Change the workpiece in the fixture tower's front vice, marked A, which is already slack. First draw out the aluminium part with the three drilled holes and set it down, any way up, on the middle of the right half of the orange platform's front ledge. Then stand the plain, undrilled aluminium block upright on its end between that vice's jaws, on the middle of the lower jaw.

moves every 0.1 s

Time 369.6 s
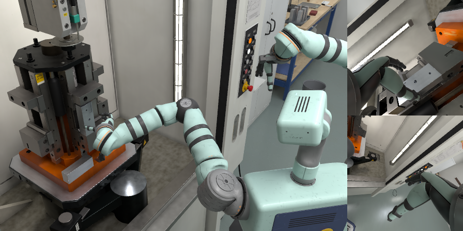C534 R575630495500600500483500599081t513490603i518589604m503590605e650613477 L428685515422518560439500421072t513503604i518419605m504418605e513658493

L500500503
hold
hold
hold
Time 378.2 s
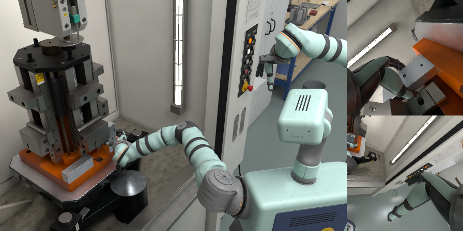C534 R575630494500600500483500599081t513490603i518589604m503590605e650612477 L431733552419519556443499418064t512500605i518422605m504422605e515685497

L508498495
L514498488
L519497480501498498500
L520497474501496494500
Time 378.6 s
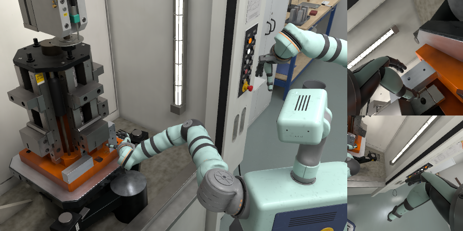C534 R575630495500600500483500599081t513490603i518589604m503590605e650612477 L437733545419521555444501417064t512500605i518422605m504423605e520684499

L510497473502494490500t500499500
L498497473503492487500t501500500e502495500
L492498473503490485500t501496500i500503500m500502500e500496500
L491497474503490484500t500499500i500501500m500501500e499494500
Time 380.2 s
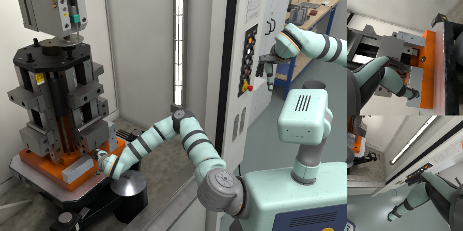C534 R575630494500600500483500599081t513490603i518589604m503590605e650612477 L424730503446582521520537409060t513497605i518424605m504424605e511671495

L487493488502490485500t500499500m500501500
L486493490502490485500t500501500m499500500
L486494494502490485500t500495500i500503500m500502500
L486495497502490485500t500499500i500501500m500501500
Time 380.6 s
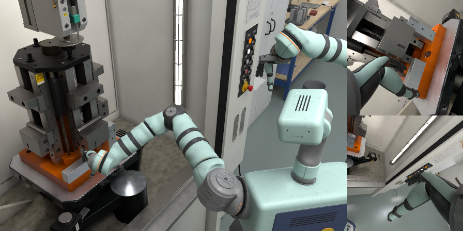C534 R575630494500600500483500599081t513490603i518589604m503590605e650612477 L419729500462591517539533414060t513497605i518425605m503424605e504664491

L486495500502490485500t500495500i500503500m500502500
L486496503502490486500t500501500i500499500m500501500
L485497505502490486500m499500500
L485498507502490485500i500499500m500499500e485506493
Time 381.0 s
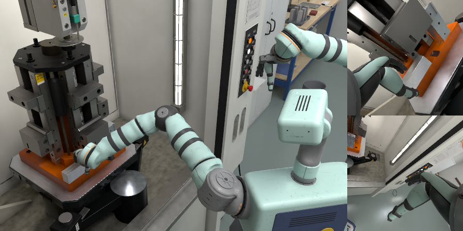C534 R575630494500600500483500599081t513490603i518589604m503590605e650612477 L412729501481597516559524423056t513495605i518426605m503426605e497662486

L485499508502489485500e486515496
L485500509502489485500m501500500
L486501511502490485500
L486501512503490486500m500501500
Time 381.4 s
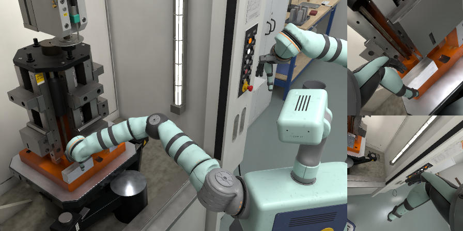C534 R575630495500600500483500599081t513490603i518589604m503590605e650612477 L405730506504598518576508435058t513496605i518426605m504425605e490667483

L488501510503491488500
L490501508502493490500
L495500505501496494500
L500498501
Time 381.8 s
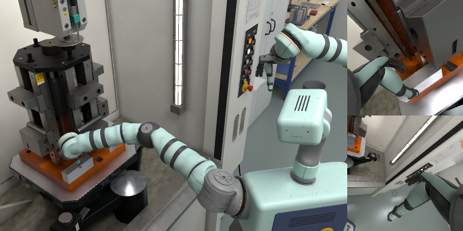C534 R575630494500600500483500599081t513490603i518589604m503590605e650612477 L401731509515597520582499442058t513496605i518426605m504426605e483673479

hold
hold
L504503501t500498500i500502500m500502500
L504509503501499501500t500496500i500503500e503510504
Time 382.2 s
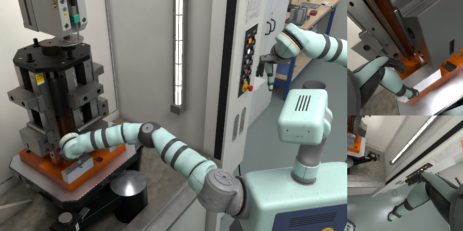C534 R576630494500600500483500599081t513490603i518589604m503590605e650612477 L402732510515597521582500442056t513496605i518426605m504427605e483674479

L504516504t500487500i500508500m500504500e504519506
L505520504t500497500i500504500m500504500e504523505
L505517504i500501500m500501500e502518503
L504512502t500494499i500506499m500505499
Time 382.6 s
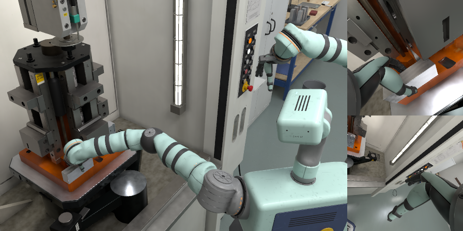C534 R575630495500600500483500599081t513490603i518589604m503590605e650612477 L403740512514597521582501443047t513490605i518431605m504430605e485681482

L503505500t500500499i500501500m500502500
Lt500494500i500505500m500503500
Lt500503500i500498500m500499500
Lt500498500i500503500m500502500
Lt500496500i500505500m500505500
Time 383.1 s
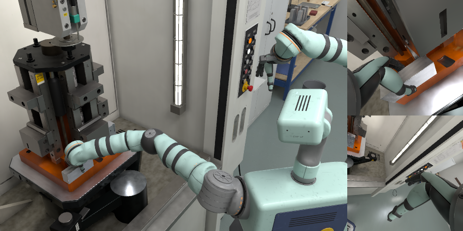C534 R575630494500600500483500599081t513490603i518589604m503590605e650612477 L403742512514597521582501443041t513487604i518434605m504432605e485683482

Li500505500m500505500
Lt500496500i500505500m500505500
Lt500496500i500499500m500505500
Lt500501500i500499500m500505500
Lt500496500i500503500m500501500
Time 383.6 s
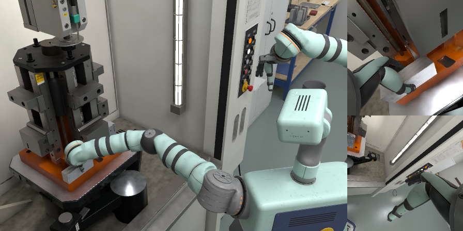C534 R575630494500600500483500599081t513490603i518589604m503590605e650612477 L403742512514597521582501443033t513484605i518437605m504439606e485683482

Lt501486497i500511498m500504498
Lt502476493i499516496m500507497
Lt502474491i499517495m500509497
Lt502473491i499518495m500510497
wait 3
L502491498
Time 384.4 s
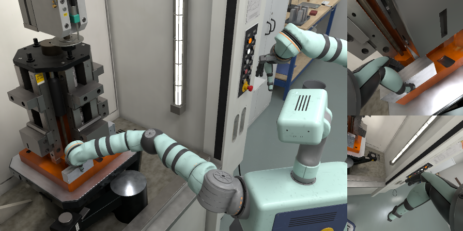C534 R575630494500600500483500599081t513490603i518589604m503590605e650612477 L403742512514597521582501443029t513481604i517440605m503439605e485683482

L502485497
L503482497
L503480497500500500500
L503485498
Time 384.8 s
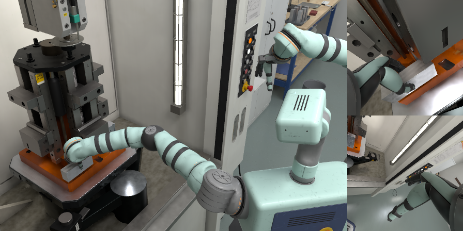C534 R575630495500600500483500599081t513490603i518589604m503590605e650612477 L403736512514597521582501443029t512481604i517440605m503439605e486679483

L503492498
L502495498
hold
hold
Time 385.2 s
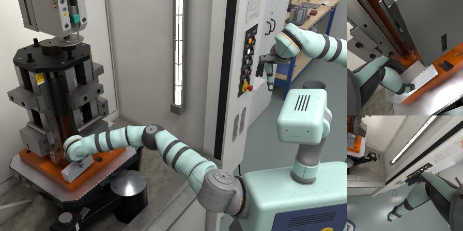C534 R575630495500600500483500599081t513490603i518589604m503590605e650612477 L403735512514597521582500443029t512481604i517440605m503439605e486679482

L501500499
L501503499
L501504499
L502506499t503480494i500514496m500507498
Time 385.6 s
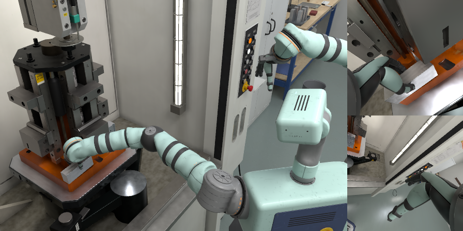C534 R575630495500600500483500599081t513490603i518589604m503590605e650612477 L403738512514597521582500443029t512481604i517440605m503439605e486680482

L502503499t501493499i500505499m500502500
Lt500501500i500499500m500499500
Lt500501500i500498500m500498500
Lt500502500i500498500m500498500
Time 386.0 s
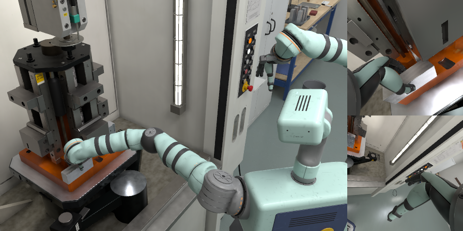C534 R575630494500600500483500599081t513490603i518589604m503590605e650612477 L403739512514597522582501443033t512483605i517438605m503438605e485681482

Lt500502500i500498500m500498500
Lt500506500i500495500m500495500
Lt501508500i500494500m500493500
Lt501506500m500495500
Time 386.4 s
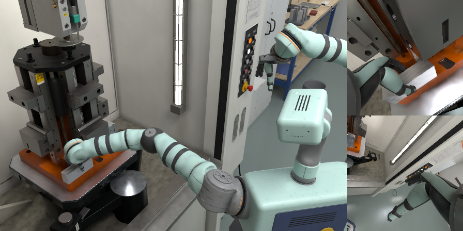C534 R575630495500600500483500599081t513490603i518589604m503590605e650612477 L403739512514597521582501443042t512488605i518434605m503433605e485681482

Lt501503500m500498500
hold
hold
L501502498500501500500t500498500i500501500
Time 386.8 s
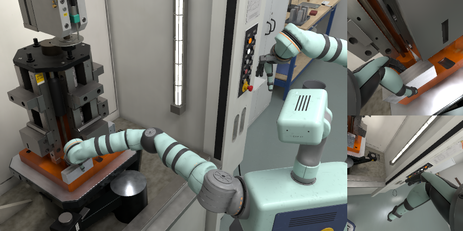C534 R575630494500600500483500599081t513490603i518589604m503590605e650612477 L403739512514597521582501443047t513491605i518431605m503431605e485681482

L500506497t500496500i500503500m500503500
L500504497t500494500i500505500m500505500
Li500505500
Lt500495500i500505500m500505500
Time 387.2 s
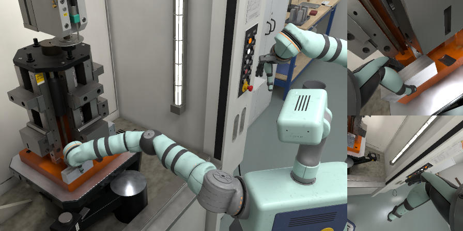C534 R575630494500600500483500599081t513490603i518589604m503590605e650612477 L402742511515597521582500442037t513486605i518436605m503435605e484683481

Lt500496500i500505500m500505500
Lt500496500i500505500m500505500
Lt500496500i500501500m500505500
Lt500496499i500504499m500501499
Lt501485497i500510498m500504499
L502498499t502476492i500516495m500507497
Lt502474491i499518495m501509497
Lt502473491i499519494m501510497
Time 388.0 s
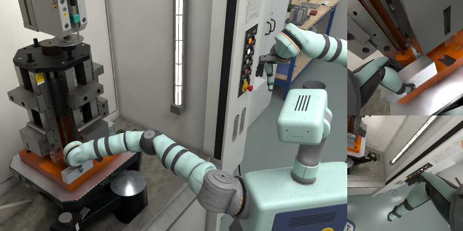C534 R575630494500600500483500599081t513490603i518589604m503590605e650612477 L402742512514597521582500442029t513481604i517440605m503439605e484683481

Lt502474492
Li500518495
hold
L502497499
L502492498
L502486498
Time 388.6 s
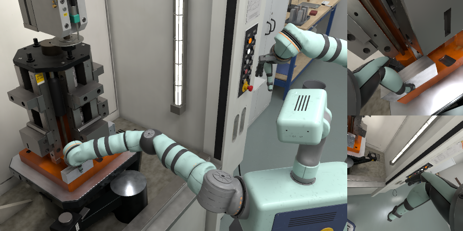C534 R575630495500600500483500599081t513490603i518589604m503590605e650612477 L402741511515597521582500442029t512482604i518440605m504439605e485683481

L503481498
L504481497
L503485497
Lt504473491
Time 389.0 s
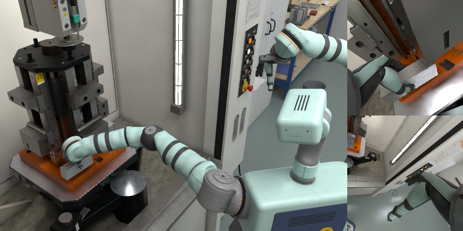C534 R575630495500600500483500599081t513490603i518589604m503590605e650612477 L403736511514597521582500442029t512482604i518440605m504439605e486679482

L502494498
hold
L502496498500501501500
L506494494499503505500
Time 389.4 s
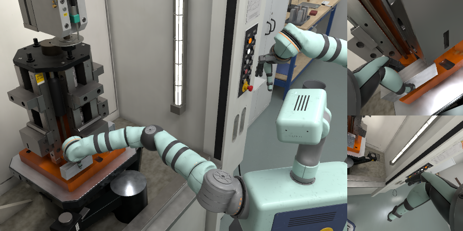C534 R575630495500600500483500599081t513490603i518589604m503590605e650612477 L403735511513597521581501441029t512482604i518440605m504439605e486679482

L510490490499506509500
L513487488499509512500
L515487487498511514500
L516487487498511515500
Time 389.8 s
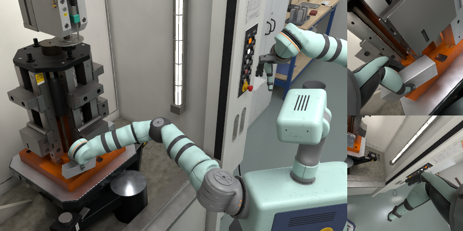C534 R575630495500600500483500599081t513490603i518589604m503590605e650612477 L407732506497598517570515430029t513482604i518440605m504439605e492674487

L515487487498511515500
L514486489497511515500
L514486490497511515500e513493506
L515485491498512515500e512493505
